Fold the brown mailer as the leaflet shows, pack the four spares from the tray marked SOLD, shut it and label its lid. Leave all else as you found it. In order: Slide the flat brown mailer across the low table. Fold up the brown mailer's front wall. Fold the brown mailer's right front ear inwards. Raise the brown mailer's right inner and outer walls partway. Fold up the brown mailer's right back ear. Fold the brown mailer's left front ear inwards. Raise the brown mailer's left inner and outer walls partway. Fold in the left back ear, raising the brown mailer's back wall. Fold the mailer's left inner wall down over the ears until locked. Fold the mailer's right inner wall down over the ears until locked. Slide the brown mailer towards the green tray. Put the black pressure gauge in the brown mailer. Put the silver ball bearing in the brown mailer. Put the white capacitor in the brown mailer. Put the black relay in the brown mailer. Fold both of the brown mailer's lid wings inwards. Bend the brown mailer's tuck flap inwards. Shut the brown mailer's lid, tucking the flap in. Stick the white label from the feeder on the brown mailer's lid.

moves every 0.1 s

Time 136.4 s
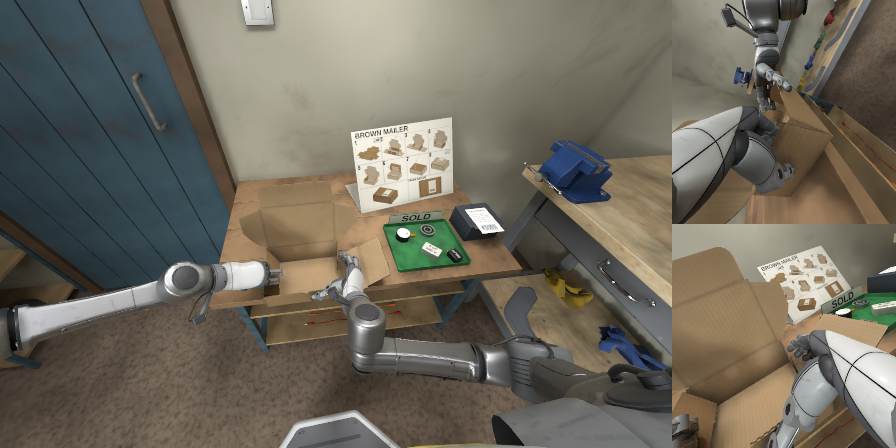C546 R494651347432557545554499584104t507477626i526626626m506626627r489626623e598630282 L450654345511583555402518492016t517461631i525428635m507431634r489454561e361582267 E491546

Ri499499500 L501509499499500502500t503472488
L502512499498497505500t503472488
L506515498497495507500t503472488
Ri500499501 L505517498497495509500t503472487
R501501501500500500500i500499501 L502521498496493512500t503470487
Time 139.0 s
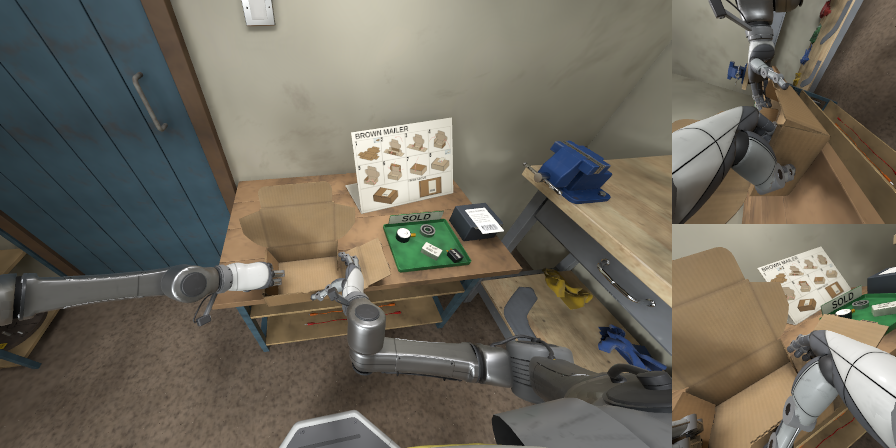C545 R494651347432557546554498584104t507477626i525626627m506626627r489626623e598630282 L451655345504584555402513488016t516463632i525430634m507432634r489454561e364567280 E491546

L500505499497495508500t501482494m500507497
L496505500498496508500t501479493i499510497
Lt502479492i499511497m500508497
Ri501499500 L496505500499499502500t501479492
Lt501479492i499512497m499509497
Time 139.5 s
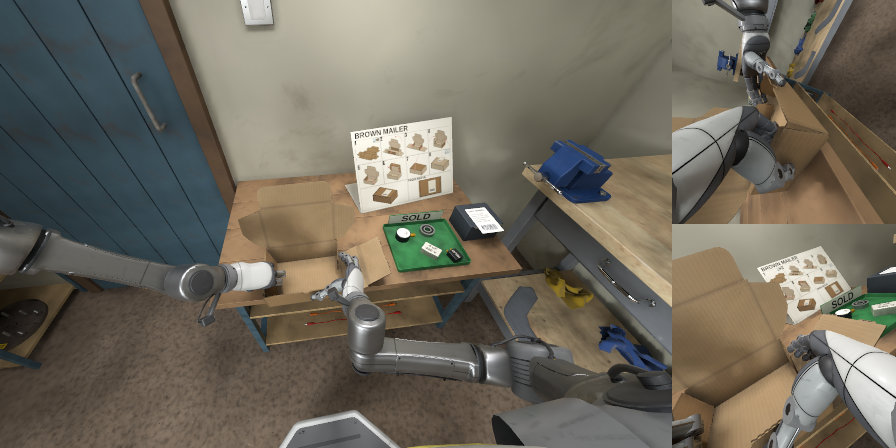C546 R494651347432557546554498584104t507477626i525625627m506626627r489626623e597630281 L451655345495584553402505483015t517462632i525430634m507432633r489454561e373550295 E491546

L499505499499498503500t502473488i498516495m499513495
Ri500499500 L499505499499497505500t503472488
L499506500498496507500t503469486i498518494m499515494
L499506500498495508500t503469486
L498506500499496507500t503468485
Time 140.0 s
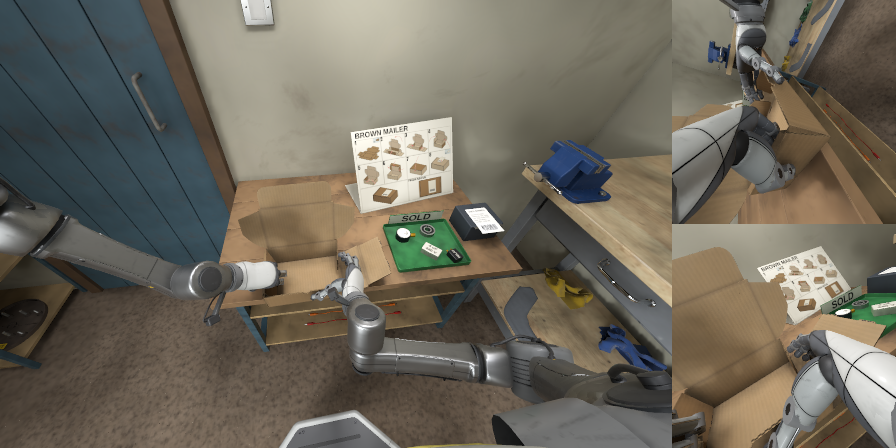C546 R494651347432557546554498584104t507477626i525625627m506626627r489626623e597630281 L451655345487585552402498479014t517463632i524432634m506433633r489454561e382543303 E491546

Ri500501500 L497506500499498504500t503468485i499515495
L496506500t503467485m500513495
Lt503467485
L496506500500501498500t503467485e485517489
L496506499501504493500t503468485
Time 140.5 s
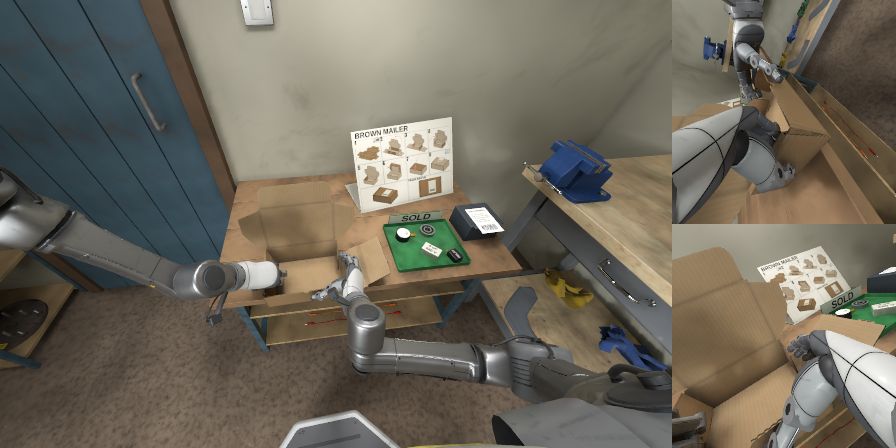C546 R494651347432557545554498584104t507477626i525626627m506626627r489626623e597630281 L451655345485584551403496478013t516463633i525433634m507434633r489454561e381543302 E491546

L496506499501506490500t504468484i498515495
L498505498501507489500t503468485m499513494
L501506499501507491500t503468485
L496506500501504495500t503470486i498517494
Ri500499500 L492506500501503496500t503470486i498517494e487571442
